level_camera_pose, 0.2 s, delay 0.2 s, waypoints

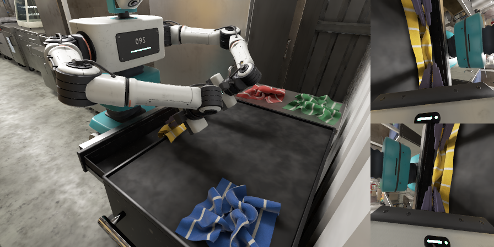R -53 391 632, -45 65 61, 52 75 -41, 4. L 36 394 746, -70 65 28, -53 -74 41, 4. Base. Camera 1382, 0 53 85, 100 0 0
R487598408455565561552575459004 L509598437430565528447426541004 B500500500

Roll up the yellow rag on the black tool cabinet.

R487598408455565561552575459006 L509598436431567528446427542006
